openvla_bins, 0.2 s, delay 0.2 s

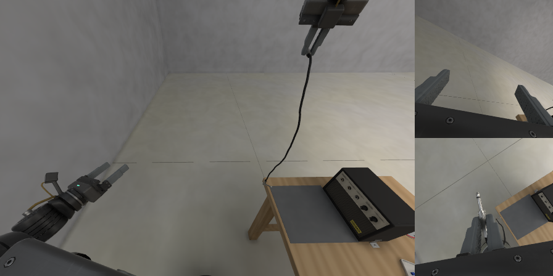R 291 -253 412, 14 43 89, 94 22 -25, 10. L -335 105 520, 40 -54 74, 87 -2 -49, 110. Base. Camera 765, 0 -76 -65

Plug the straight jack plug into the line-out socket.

128 128 128 128 128 128 0 127 128 128 128 128 128 255 145 128 119
